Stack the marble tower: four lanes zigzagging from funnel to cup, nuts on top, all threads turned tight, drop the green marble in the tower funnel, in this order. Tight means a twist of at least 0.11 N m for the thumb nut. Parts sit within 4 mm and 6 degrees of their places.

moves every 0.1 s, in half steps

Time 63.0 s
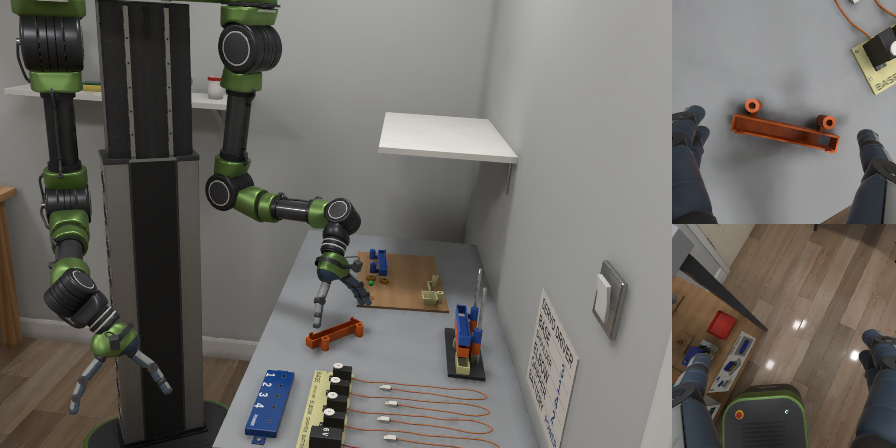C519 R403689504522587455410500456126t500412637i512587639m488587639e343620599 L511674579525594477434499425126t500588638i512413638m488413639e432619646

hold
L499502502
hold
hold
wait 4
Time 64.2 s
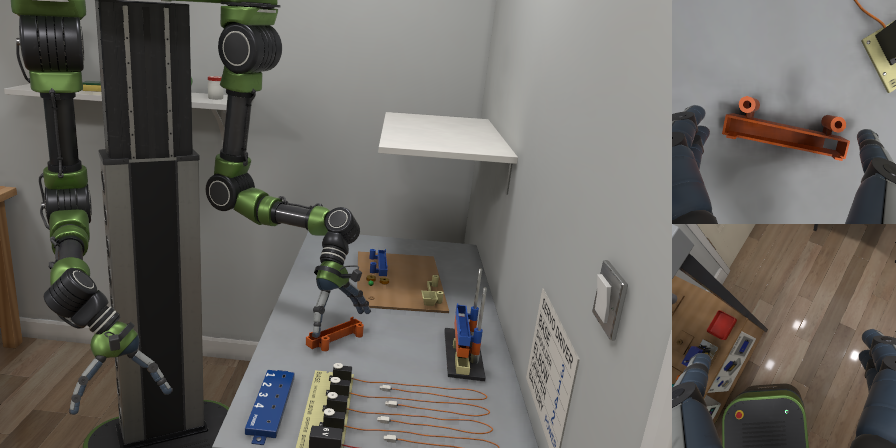C519 R403689504522587455410500456126t500412637i512587639m488587639e343620599 L511681579525594477434499425126t500588638i512413638m488413639e433619646

L498544503
L499534502
L499518502
hold
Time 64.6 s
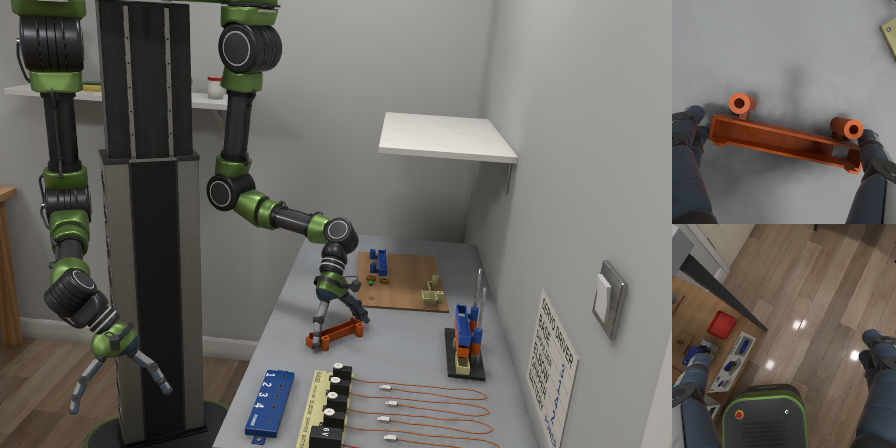C519 R403689504522587455410500456126t500412637i512587639m488587639e343620599 L511687579525594477435499424126t500588638i512413638m488413639e433620645

hold
hold
Lt500494503i500504503m500505503
Lt500487508i500512508m500513508
Li500512508
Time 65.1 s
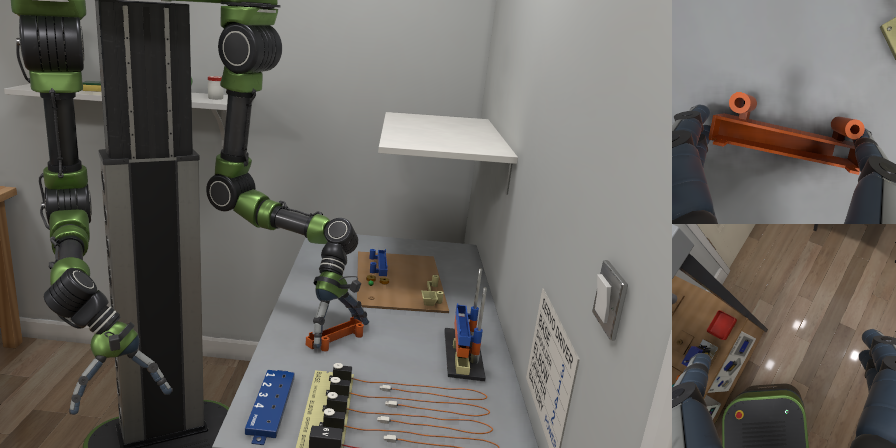C519 R403688504522587455410500456126t500412637i512587639m488587639e343620599 L511687579525594477435499424126t500582641i512418643m488417642e433620645

Lt500497502i500513506m500499500
Lt500495501i500503500m500506502
Lt500486505i500508502m500514505
L500496500t500478507i500513504m500520507
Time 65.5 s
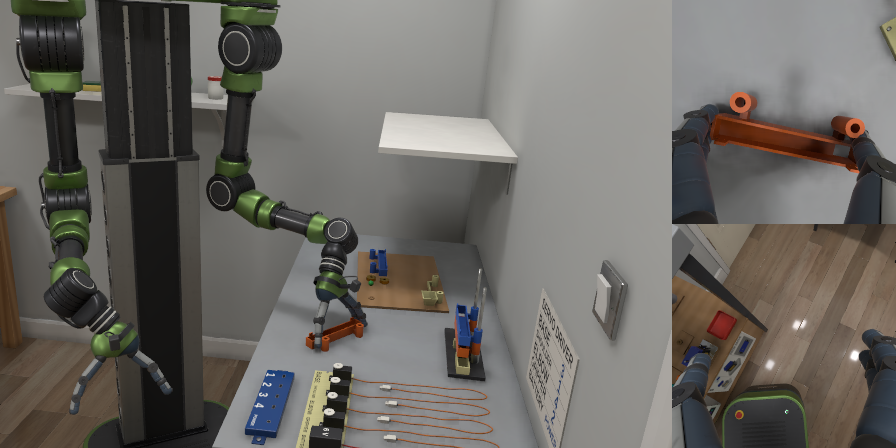C519 R403689504522587455410500456126t500412637i512587639m488587639e343620599 L511687579525594477435499424126t500581642i512423644m488419642e433620645

L499480502
L502458501t500477508i500516506m500520508
L514438500496496495500m500520507
L533424498490488490500t500479507m500519507
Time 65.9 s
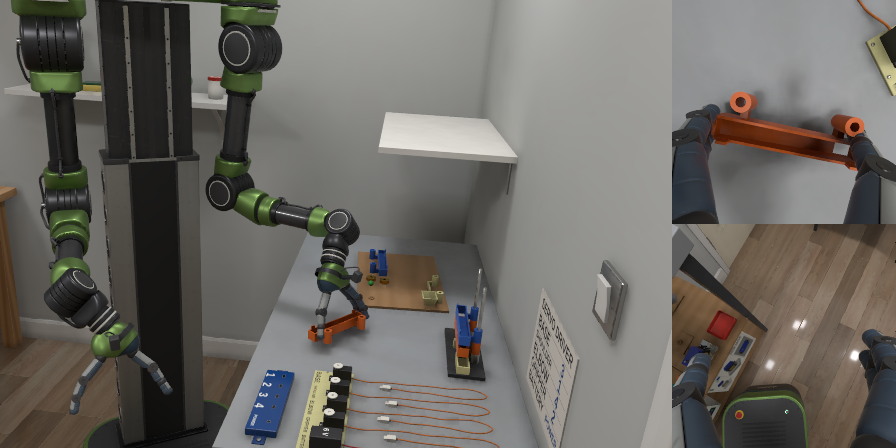C519 R403689504522587455410500456126t500412637i512587639m488587639e343620599 L512681579526594477435499424126t500579643i512424645m488420643e432619646

L559420494484482484500i500515505
L581420492480476479500
L594422489478474475500
L599424490479470474500
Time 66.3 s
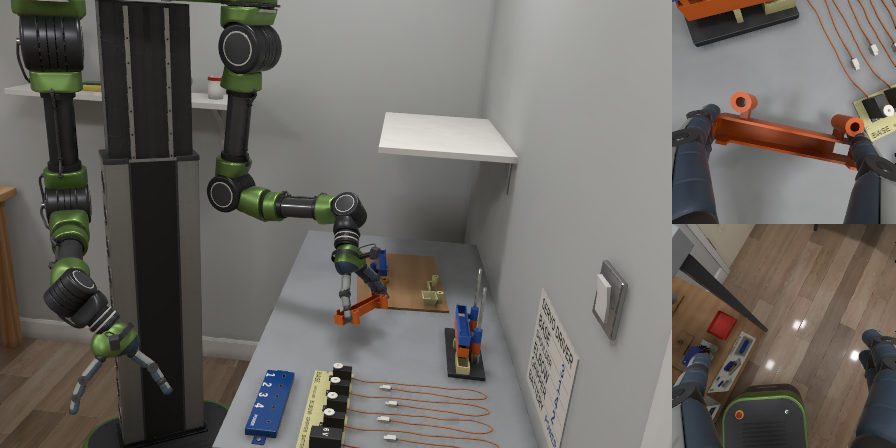C519 R403688504522587455410500456126t500412637i512587639m488587639e343620599 L527665577542586470447496415126t500579643i512424645m488420643e434620644

L599424490482468476500t500478507i500516505m500519507
L600422488487466479500
L600420488493464488500
L600418491499462497500
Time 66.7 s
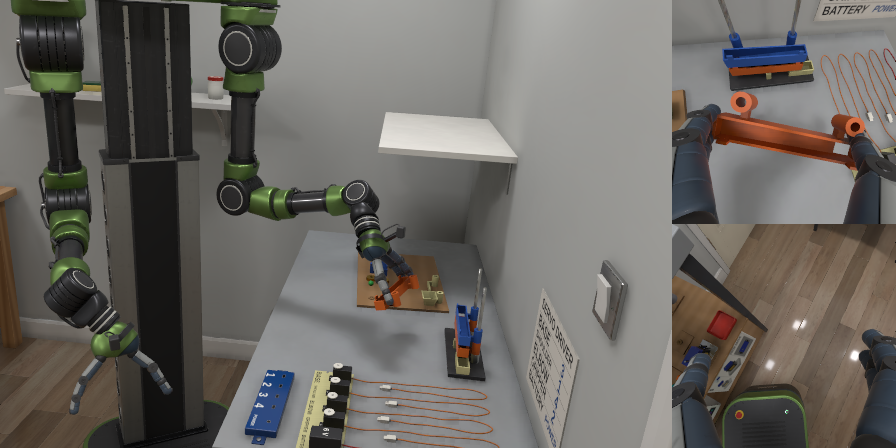C519 R403688504522587455410500456126t500412637i512587639m488587639e343620599 L545651575556579476466495406126t500579643i512425645m488421643e441621641

L602418492505462511500
L601418494508464520500
L603418495508466527500
L603418498507470529500
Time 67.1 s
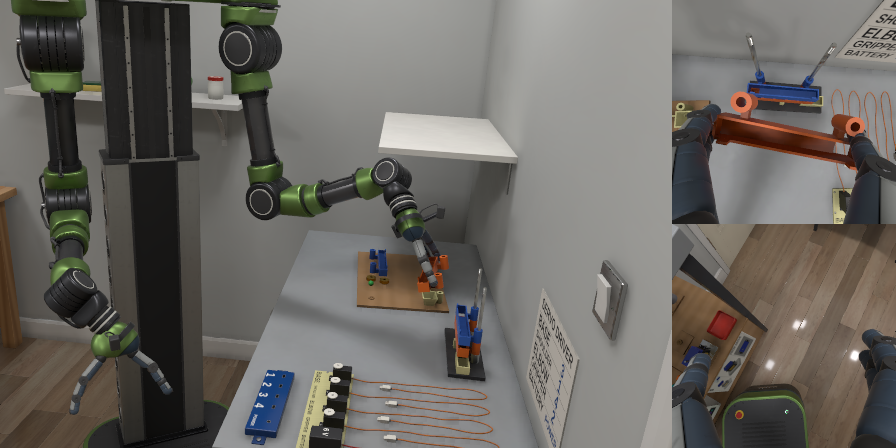C519 R403689504522587455410500456126t500412637i512587639m488587639e343620599 L564638574549587491487496401126t500579643i512425645m488421643e461619632

L602420499506472531500
L593428498507476529500
L565462501504484522500
L533500501
